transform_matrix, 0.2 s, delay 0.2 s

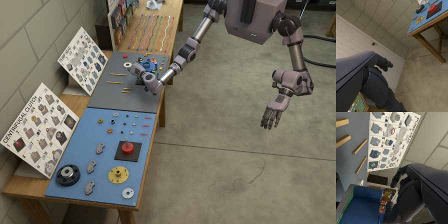R 490 -507 130, -78 -54 -30, 47 -84 27, 19, tips 15 23 109, 23 69 109, 5 44 73, -11 40 65, -27 38 59. L 523 387 225, 26 20 -94, -95 24 -21, 96, tips 15 12 123, 26 -105 124, 5 -106 125, -16 -106 122, -40 -102 103. Base. Camera 1567 563 1213, -57 -43 -70, -61 79 0
right matrix: 0.399 0.475 -0.785 0.490 -0.067 -0.838 -0.541 -0.507 -0.915 0.268 -0.302 0.130; gripper: 0.019; thumb: 0.015 0.023 0.109; index: 0.023 0.069 0.109; middle: 0.005 0.044 0.073; ring: -0.011 0.040 0.065; little: -0.027 0.038 0.059
left matrix: -0.186 -0.946 0.264 0.523 -0.949 0.242 0.200 0.387 -0.254 -0.213 -0.943 0.225; gripper: 0.096; thumb: 0.015 0.012 0.123; index: 0.026 -0.105 0.124; middle: 0.005 -0.106 0.125; ring: -0.016 -0.106 0.122; little: -0.040 -0.102 0.103
base: 0.000 0.000 0.000

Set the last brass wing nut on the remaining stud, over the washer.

right matrix: 0.399 0.474 -0.785 0.490 -0.067 -0.838 -0.541 -0.507 -0.914 0.269 -0.303 0.175; index: 0.022 0.070 0.109; middle: 0.005 0.044 0.074; ring: -0.011 0.040 0.066; little: -0.027 0.038 0.060
left matrix: -0.186 -0.946 0.264 0.523 -0.949 0.242 0.200 0.386 -0.254 -0.213 -0.943 0.225
